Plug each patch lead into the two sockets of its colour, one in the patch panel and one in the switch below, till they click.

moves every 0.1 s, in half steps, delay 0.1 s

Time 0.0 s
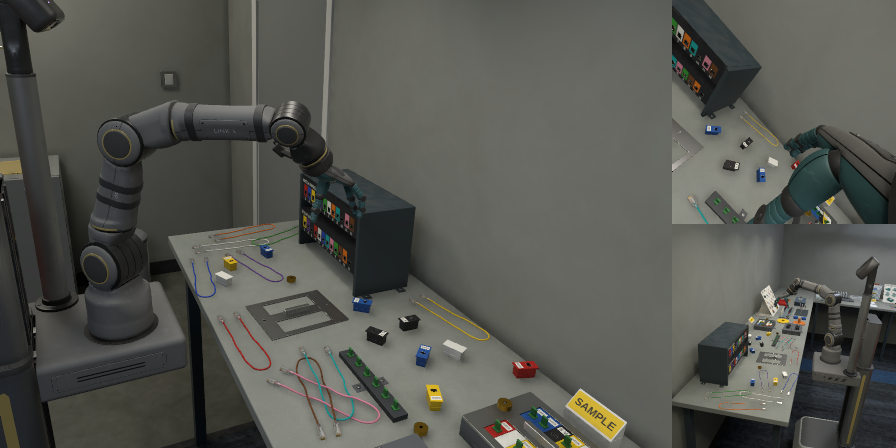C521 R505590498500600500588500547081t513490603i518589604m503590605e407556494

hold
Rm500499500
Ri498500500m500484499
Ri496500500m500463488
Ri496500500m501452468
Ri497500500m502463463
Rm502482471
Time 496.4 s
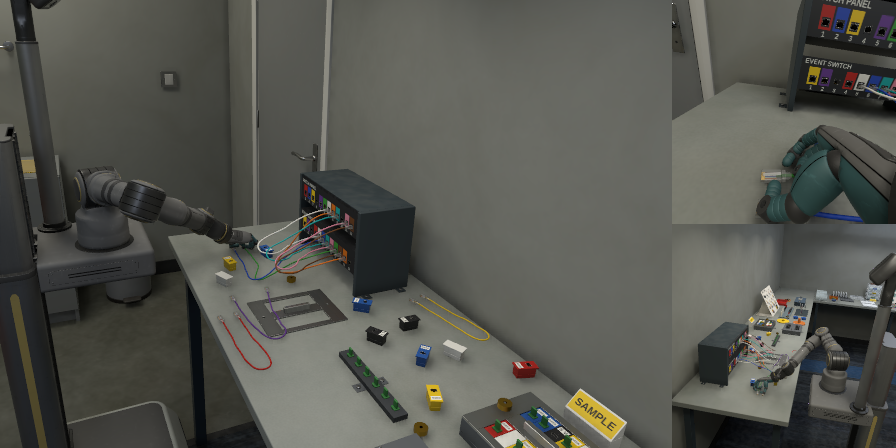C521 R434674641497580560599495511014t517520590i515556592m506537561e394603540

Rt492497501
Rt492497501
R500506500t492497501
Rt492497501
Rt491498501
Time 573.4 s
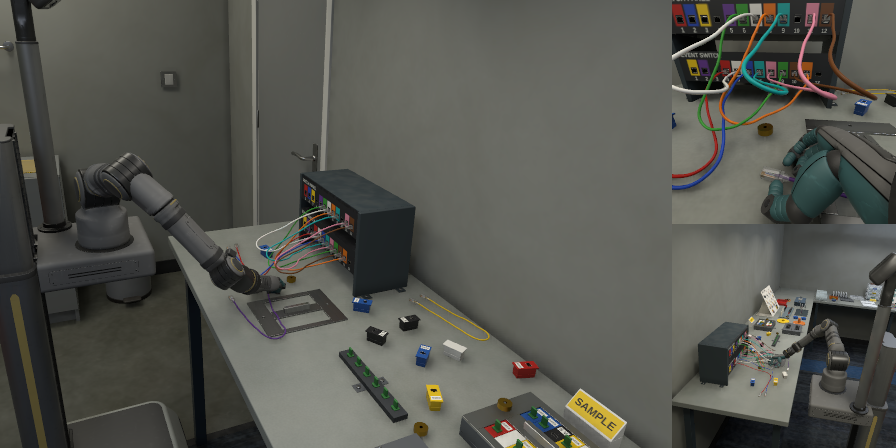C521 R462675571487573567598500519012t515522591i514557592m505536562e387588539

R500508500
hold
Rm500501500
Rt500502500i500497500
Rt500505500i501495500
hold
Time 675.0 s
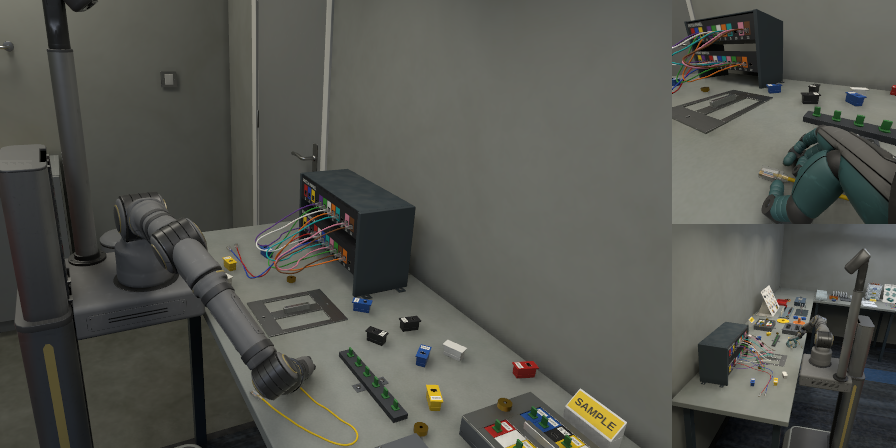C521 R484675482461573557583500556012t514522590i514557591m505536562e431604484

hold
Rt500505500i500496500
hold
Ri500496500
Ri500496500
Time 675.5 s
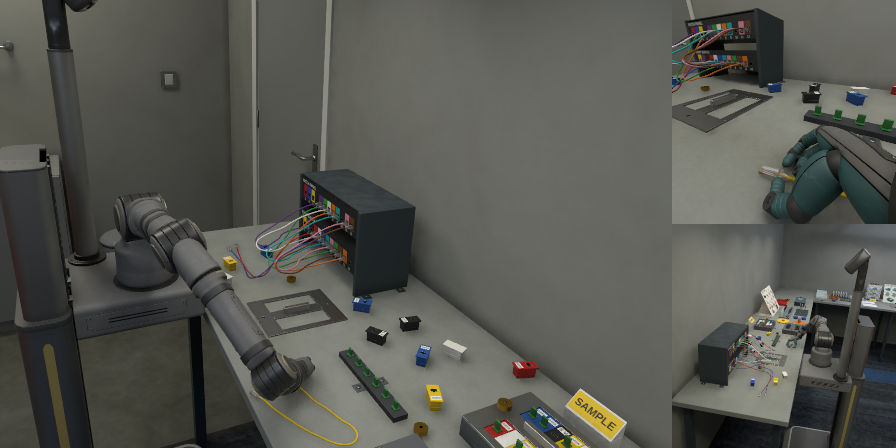C521 R484676483461573557583500556006t515526590i515554591m505536562e431604484

R502500501i501496500
Ri501496500
Rt500502500i501496500
Ri500496500
Rt500499500i499500500
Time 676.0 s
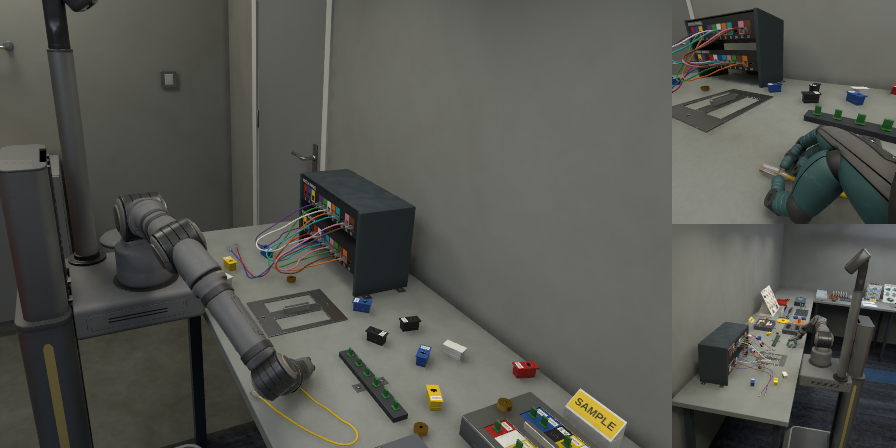C521 R484676482461573557583501556003t515528590i516549592m505536562e431604484

Rt501506497i501494497m500500499
Rt501512494i502489494m500500497
Rt502514493i503487493
Rt501509496i502491496m500500497
Ri502492496m500500497
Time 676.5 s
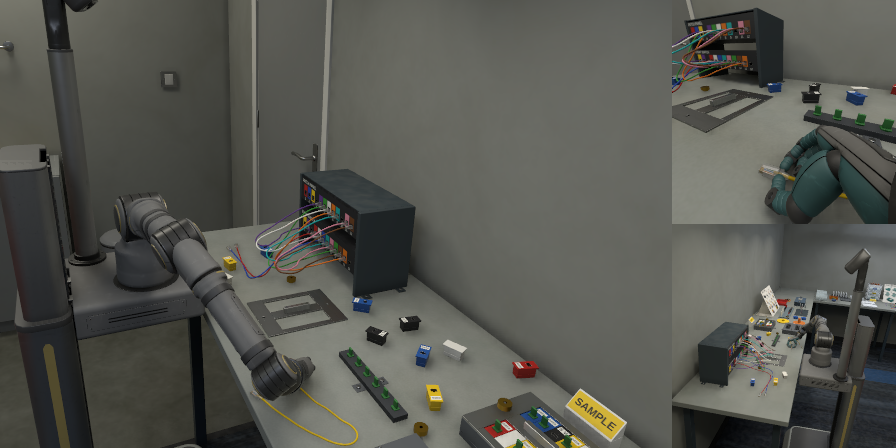C521 R484676482461573557583501556001t515528590i516548592m506536559e431604484

Rt500507497i501493496
Rm500500497
hold
Rt501508497m500500497
R502498501
R502486501t501508496
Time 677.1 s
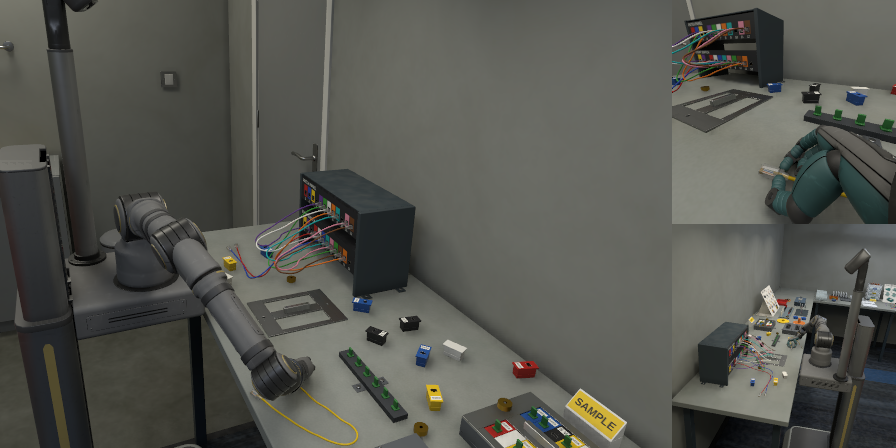C521 R484676483461573557583501556002t515528590i515548592m506536555e431604484

R503468499503502502500t501507497m500501498
R505438493513506506500
R510412485524512514500
R515386474539524522500
R521370466549536524500t501508496i502492496
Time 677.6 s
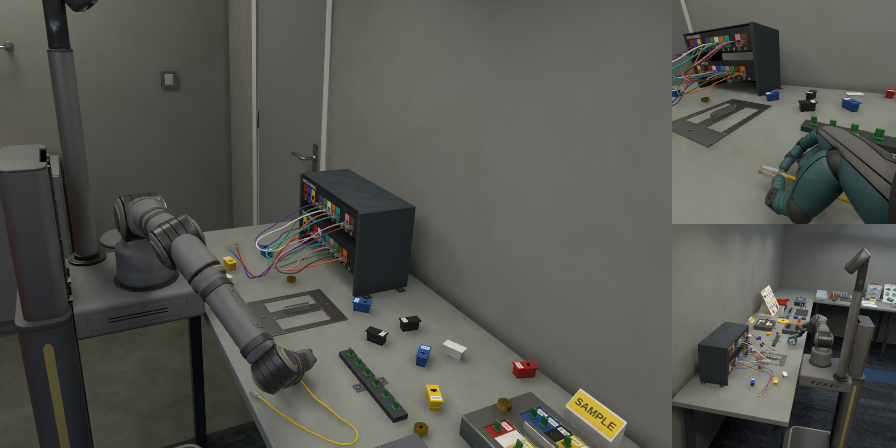C521 R485665481461566564585500553002t515528590i515548592m506537553e430603483

R519360462553552522500t501510495i502491494
R517356461550564515500t501512494i502489493
R514356461542576509500t501513493i502488492
R514358466535586502500t501514492i502487491
R512360469529592500500t501513493i501488492
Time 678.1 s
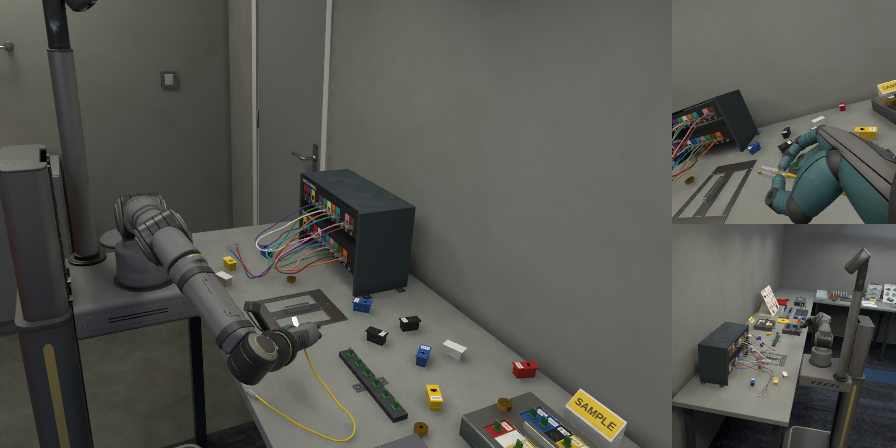C521 R490636474487537592599498515002t515528590i516548592m506537553e419590480

R509360472527594499500t501514492i502487491
R506358480527590499500t501513493i502487492
R500354490528584495500t500509496i501491495
R493348503527578492500t500507497i500493496
R487342515528572488500
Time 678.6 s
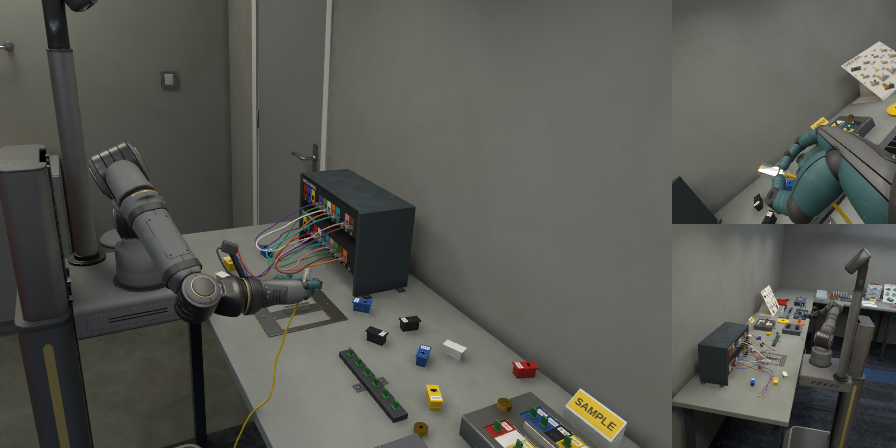C521 R493606469546519587589499454002t514528590i515548592m506537553e400561494

R483340525526566484500
R481338531524564480500
R481340531521560476500t501509496i502491495
R483342532518558474500t501510495i502490494
R484350530515554474500t501512494i502488493
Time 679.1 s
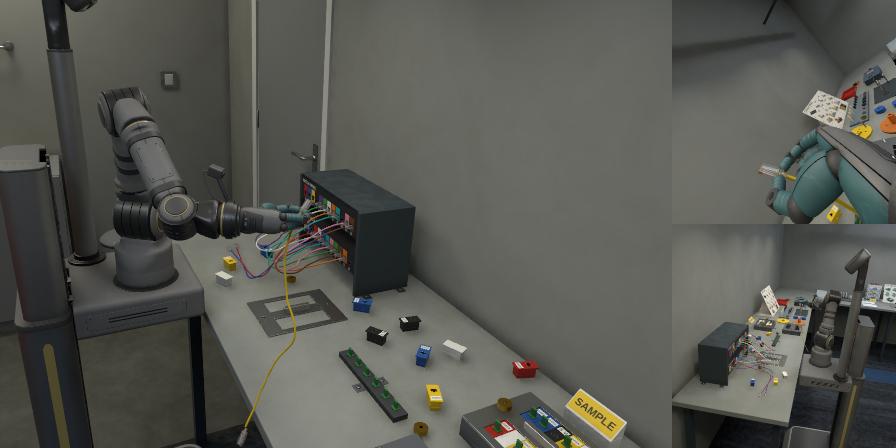C521 R491573473581498558558502419002t514528590i516548592m506537553e398545531

R486362527513550477500t502514493i503487492
R490390522511540481500t502515491i503486490
R493420517507528486500t502516491i502485489
R496454509504516491500
Rt502514492i503486491
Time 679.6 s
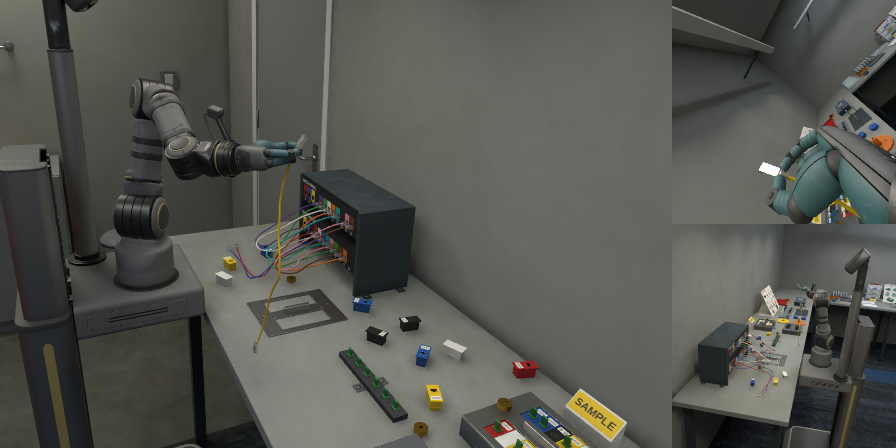C521 R488549476593483531532503405002t514528590i515548592m506537553e400548555

Rt501509495i502490494
Rt500507497i501493496
hold
hold
hold
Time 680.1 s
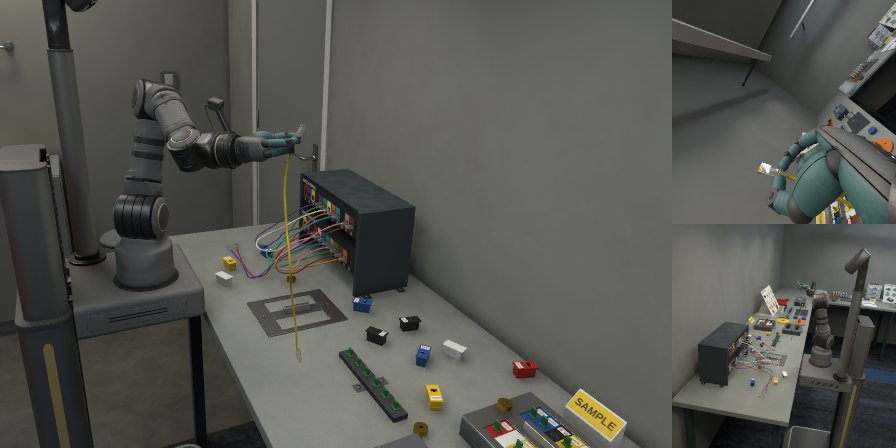C521 R488547477594481529530503405002t514528590i516548592m506537553e400548556

hold
R504502498
hold
hold
hold
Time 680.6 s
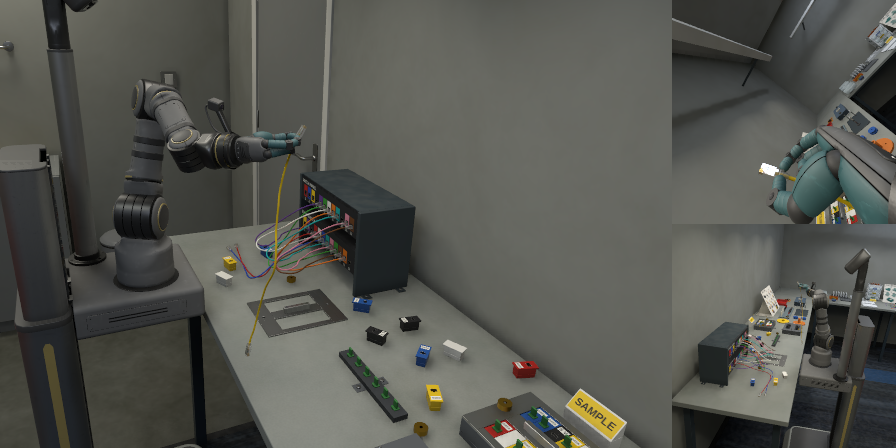C521 R488547476594481529530503405002t514528590i515548592m506537553e400548556

hold
hold
hold
hold
hold
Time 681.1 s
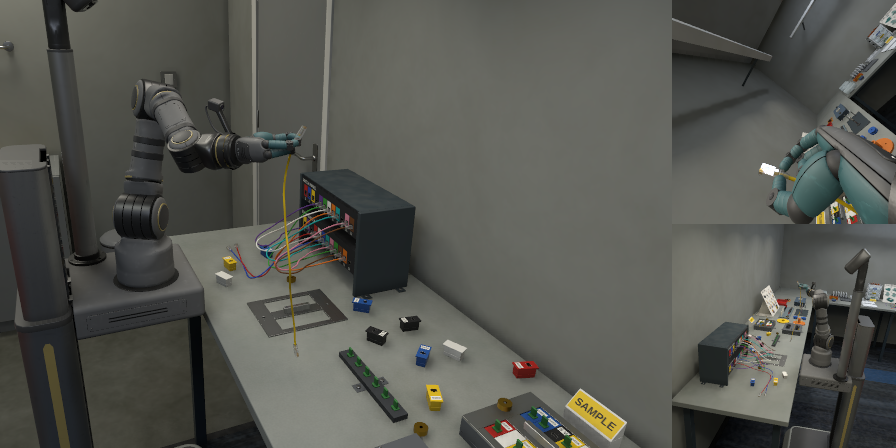C521 R488548476594481529530503405002t514528590i515548592m506537553e400548556

hold
hold
hold
hold
hold
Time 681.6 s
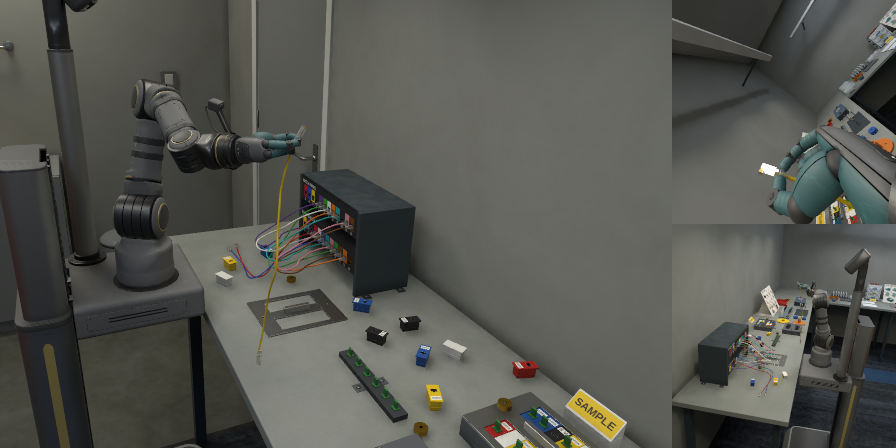C521 R488548476594481529530503405002t514528590i515548592m506537553e400548556

hold
hold
hold
hold
hold
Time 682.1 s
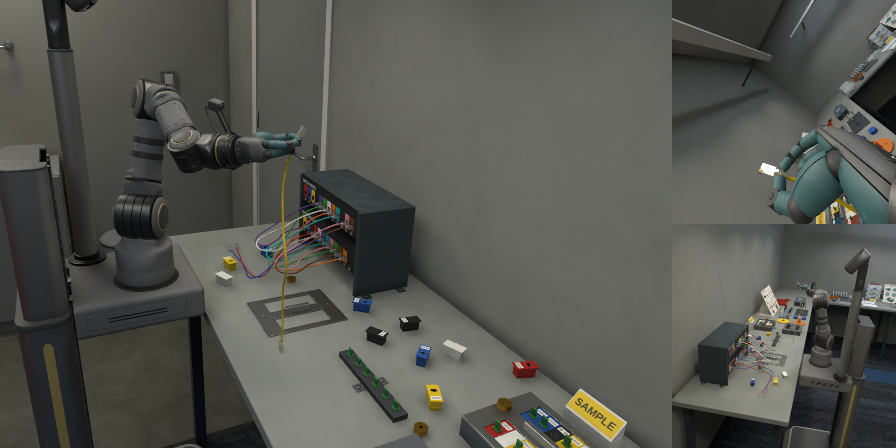C521 R488548476594481529530503405002t514528590i515548592m506537553e400548556

hold
hold
hold
hold
hold
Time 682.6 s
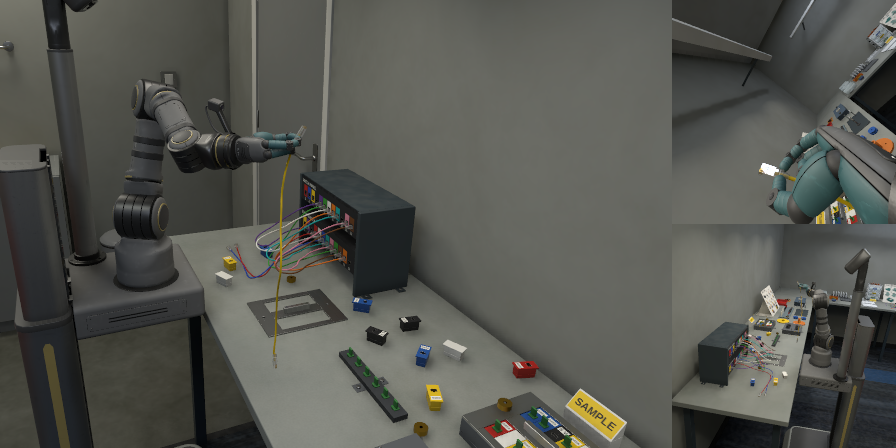C521 R488548476594481529530503405002t514528590i515548592m506537553e400548556

hold
hold
hold
hold
hold
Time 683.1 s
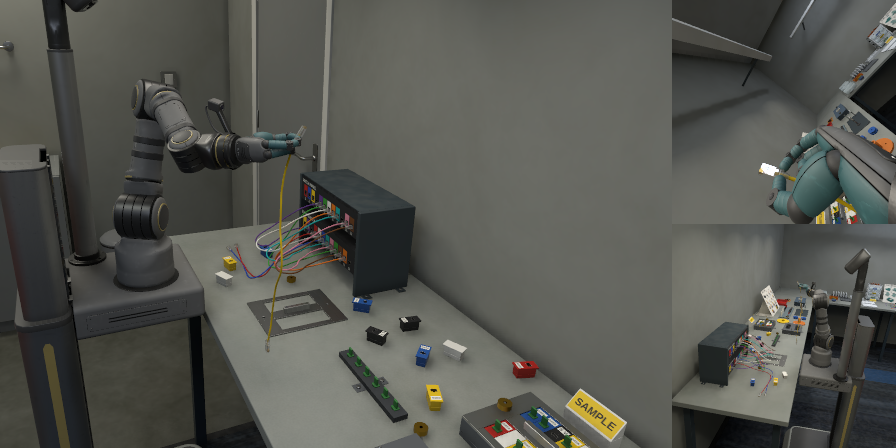C521 R488548476594481529530503405002t514528590i515548592m506537553e400548556

hold
hold
hold
hold
hold
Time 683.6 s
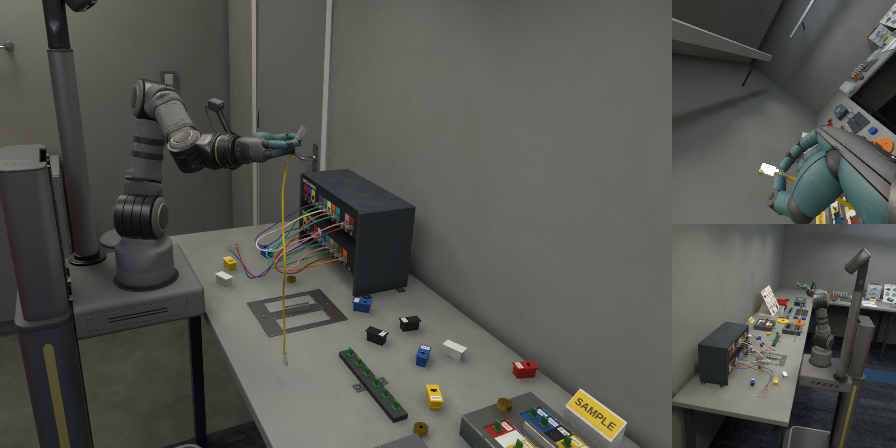C521 R488548476594481529530503405002t514528590i515548592m506537553e400548556

hold
hold
hold
hold
hold
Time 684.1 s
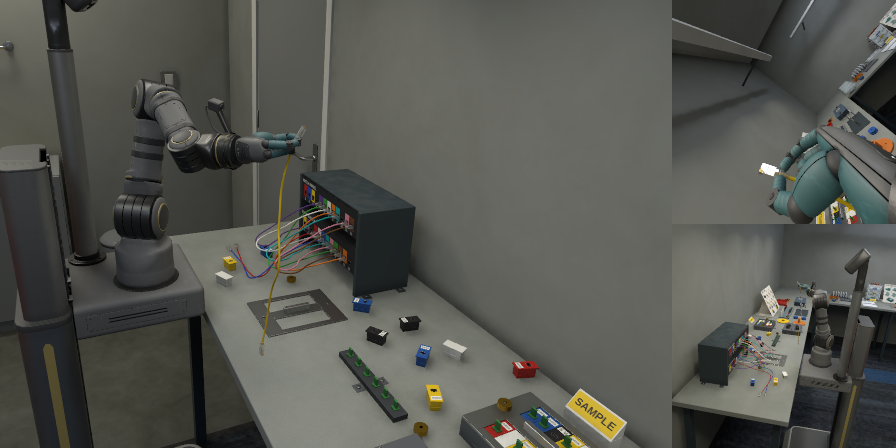C521 R488548476594481529530503405002t514528590i515548592m506537553e400548556

hold
hold
hold
hold
hold
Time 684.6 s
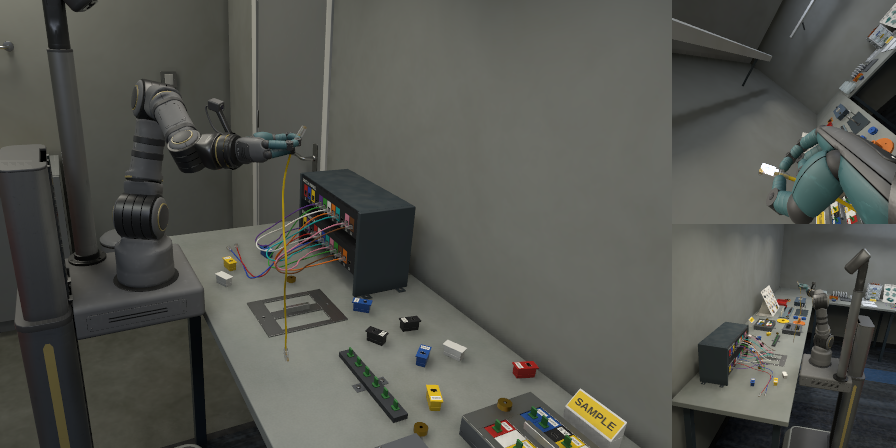C521 R488548476594481529530503405002t514528590i515548592m506537553e400548556

hold
hold
hold
hold
hold
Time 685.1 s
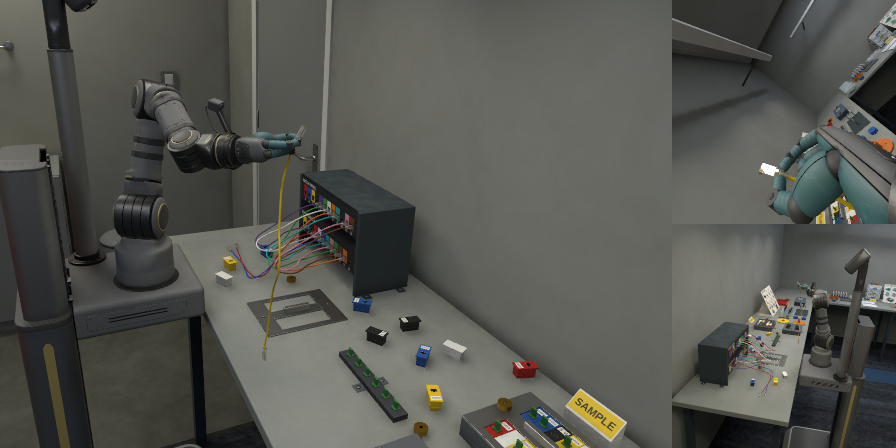C521 R488548476594481529530503405002t514528590i515548592m506537553e400548556

hold
hold
hold
hold
hold
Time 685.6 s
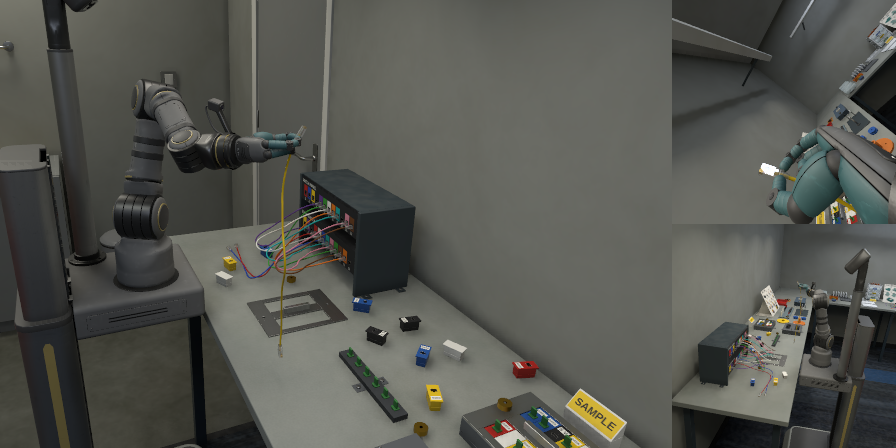C521 R488548476594481529530503405002t514528590i515548592m506537553e400548556

hold
hold
hold
hold
B496500500
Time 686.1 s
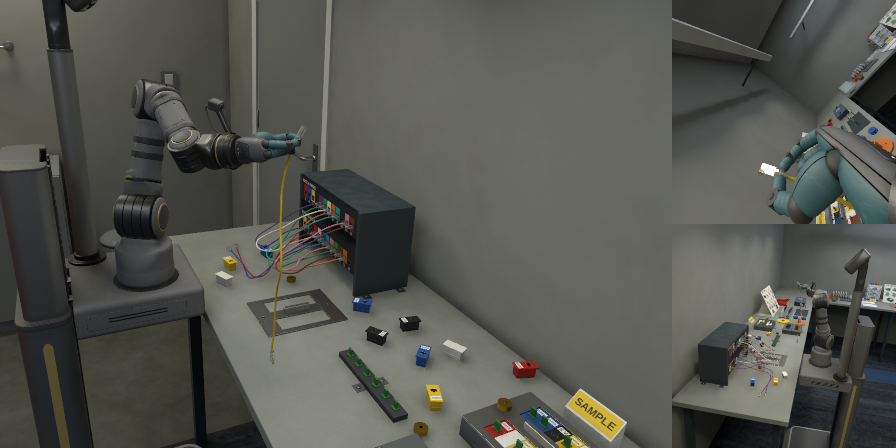C521 R488548476594481529530503405002t514528590i515548592m506537553e400548556

B484500500
B469500500
B459501500
R493498495 B459501501
B470500501
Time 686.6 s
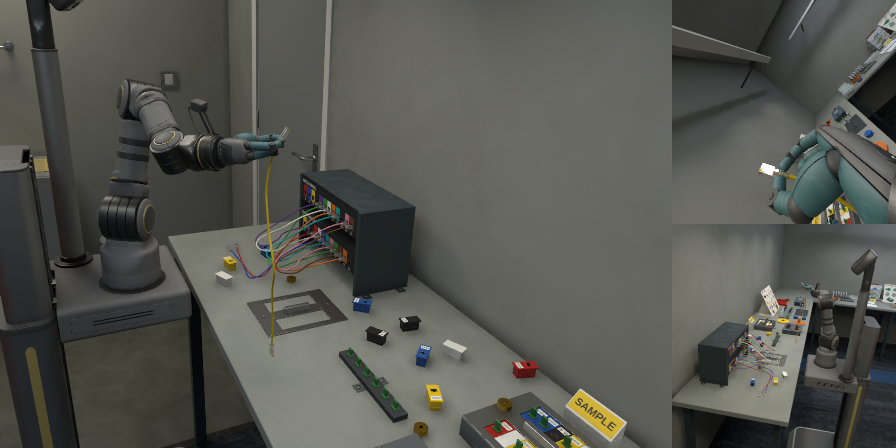C521 R476548470594481529530503405002t514528590i515548592m506537553e386548549

B486501500
B498507500
B502517500
B501529500
B500541500
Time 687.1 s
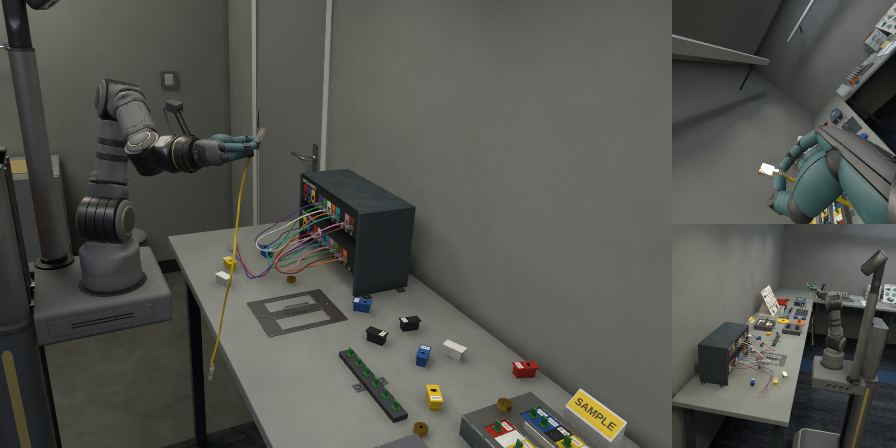C521 R471548472594481530531503405002t514528590i515548592m506537553e380548553

B499551500
B500558500
B500563500
B500567500
B499569500
